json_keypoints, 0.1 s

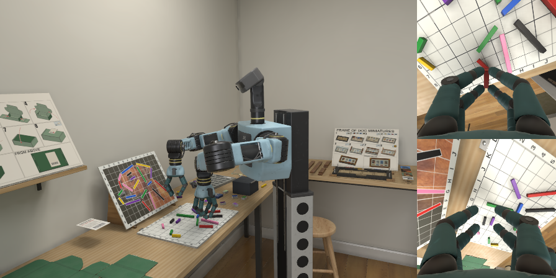R 424 -117 116, 4 12 -99, -97 26 -1, 26, tips 19 -21 131, 19 21 132, -19 20 131, -19 -20 131. L 318 70 70, 0 0 -100, -90 -43 0, 5, tips 18 11 131, 19 -11 130, -19 -11 131, -19 10 131. Base. Camera 530 1320 585, -18 -97 -15, -98 19 -4
{"right": {"points": [418.8, -131.4, 235.1, 446.3, -123.3, 116.3, 401.8, -111.6, 115.7], "thumb": [18.7, -20.9, 131.4], "index": [18.6, 21.4, 131.5], "middle": [-18.6, 20.3, 130.8], "ring": [-18.6, -20.3, 130.9]}, "left": {"points": [318.6, 70.0, 189.8, 307.1, 64.7, 69.8, 329.8, 75.6, 69.8], "thumb": [18.3, 10.5, 130.5], "index": [18.6, -10.9, 130.4], "middle": [-18.6, -10.6, 130.7], "ring": [-18.6, 10.0, 130.8]}, "base": [0.0, 0.0, 0.000]}

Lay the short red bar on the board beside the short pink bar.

{"right": {"points": [404.4, -203.0, 236.2, 427.8, -203.6, 116.3, 383.4, -191.9, 116.4], "thumb": [18.8, -21.1, 131.4], "index": [18.6, 21.1, 131.5], "middle": [-18.6, 19.6, 131.4], "ring": [-18.6, -20.4, 130.8]}, "left": {"points": [393.3, 59.5, 189.4, 384.6, 54.4, 69.4, 401.6, 65.0, 69.4], "thumb": [18.3, 7.4, 129.2], "index": [18.6, -5.1, 127.9], "middle": [-18.6, -4.6, 128.7], "ring": [-18.6, 4.8, 128.5]}, "base": [-0.1, -0.1, 0.000]}
